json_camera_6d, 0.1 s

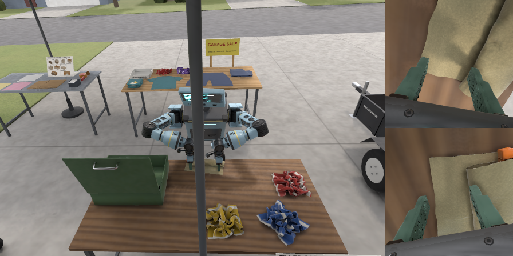R -12 285 1772, 4 82 57, 4 -57 82, 56. L 197 292 1745, 6 82 56, 5 -57 82, 55. Base. Camera 1265, -5 -83 -56
{"right": {"position": [-0.012, 0.285, 1.772], "rotation": [-0.998, 0.015, 0.056, 0.037, -0.573, 0.819], "gripper": 0.056}, "left": {"position": [0.197, 0.292, 1.745], "rotation": [-0.997, 0.024, 0.072, 0.045, -0.567, 0.823], "gripper": 0.055}, "base": [0.000, 0.000, 0.000]}

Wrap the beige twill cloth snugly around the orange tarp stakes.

{"right": {"position": [-0.011, 0.289, 1.775], "rotation": [-0.998, 0.015, 0.056, 0.037, -0.573, 0.819], "gripper": 0.032}, "left": {"position": [0.199, 0.296, 1.747], "rotation": [-0.997, 0.024, 0.072, 0.045, -0.567, 0.822], "gripper": 0.038}, "base": [0.000, 0.000, 0.000]}
